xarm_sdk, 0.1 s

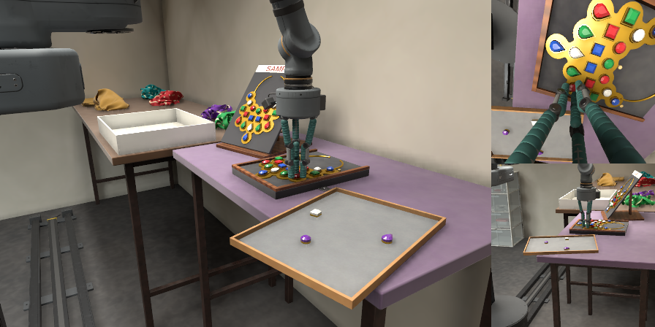R 604 17 41, -1 -1 -100, 49 87 -1, 16. Camera 98 -652 325, 46 84 -30, 87 -49 -3
arm.set_servo_cartesian([603.7, 17.5, 40.9, -179.3, -0.4, 150.8])
arm.set_gripper_position(109)

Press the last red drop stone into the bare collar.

arm.set_servo_cartesian([603.8, 17.4, 31.0, -179.1, -0.7, 150.8])
arm.set_gripper_position(66)
